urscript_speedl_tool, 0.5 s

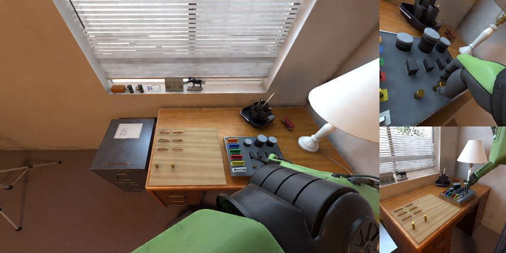R 443 763 309, 2 100 3, 72 -3 69, 7, tips 15 34 124, 24 57 126, 6 55 125, -10 43 55. Base. Head -28 52. Camera 842, 0 79 62, 100 0 0

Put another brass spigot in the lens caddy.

speedl(in_tool([0.000, -0.001, 0.024, 0.01, 0.00, 0.03]), a=5)
rq_move(255)
set_thumb([0.000, 0.000, 0.000])
set_index([0.000, 0.000, 0.000])
set_middle([0.000, 0.000, 0.000])
set_ring([0.000, 0.000, 0.000])
set_base([0.000, 0.000, 0.000])
set_head([0.00, 0.00])
